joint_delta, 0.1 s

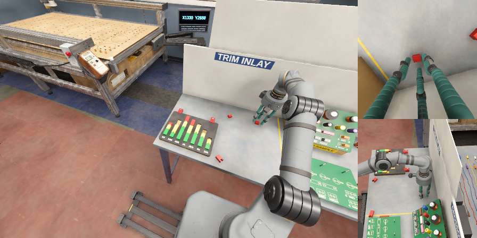R joints 31 -30 59 45 -26 91 -49, 694 -86 22, 0 1 -100, -36 93 1, 40. Torso joints 697. Base. Camera 12 196 673, 60 23 -77, 35 -94 0

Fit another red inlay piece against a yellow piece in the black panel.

R507491503507506485507500 B500500500
